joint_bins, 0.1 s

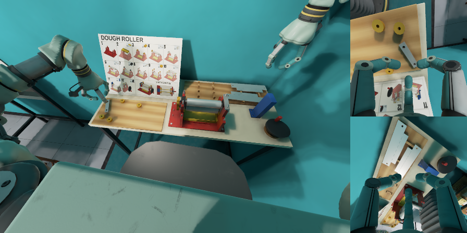R joints 117 29 -122 52 -96 111 -23, 622 -315 231, 0 0 -100, -100 -6 0, 36, tips 0 -26 147, 23 13 146, -23 13 147. L joints 76 72 -72 102 -132 117 103, 437 450 69, -1 0 -100, -39 92 0, 37, tips 0 27 133, 23 -13 132, -23 -13 132. Torso joints 306. Base. Camera 96 14 510, 56 10 -83, 18 -98 0

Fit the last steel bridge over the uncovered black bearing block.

128 128 128 128 128 128 128 66 128 128 128 128 128 128 128 128 128 127 128 128 129 128 127 129 68 128 128 128 128 128 128 128 128 128 128 128 128 128
